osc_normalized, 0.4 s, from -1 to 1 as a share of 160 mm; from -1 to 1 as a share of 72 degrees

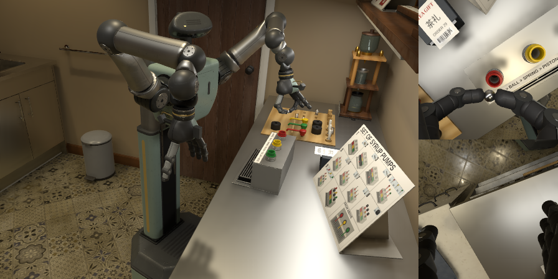R 449 -499 1134, 0 0 -100, 0 100 0, 126, tips 0 -75 145, 23 74 147, 0 74 147, -23 74 147. L 497 138 1108, 22 -2 -97, -44 -90 -8, 10, tips 0 16 129, 23 -97 134, 0 -12 131, -23 -98 134. Base. Camera 973 -1142 1626, -51 74 -44, 82 58 3

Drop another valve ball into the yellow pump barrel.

[0.000, -0.004, -0.002, 0.000, 0.000, 0.000, -1.00, 0.000, 0.000, 0.000, 0.000, 0.000, 0.000, 0.000, 0.000, 0.000, 0.000, 0.000, 0.000, -0.028, -0.151, -0.093, -0.037, -0.076, -0.026, 0.89, 0.000, 0.000, 0.000, 0.000, 0.000, 0.000, 0.000, 0.000, 0.000, 0.000, 0.000, 0.000, 0.000, 0.000, 0.000]
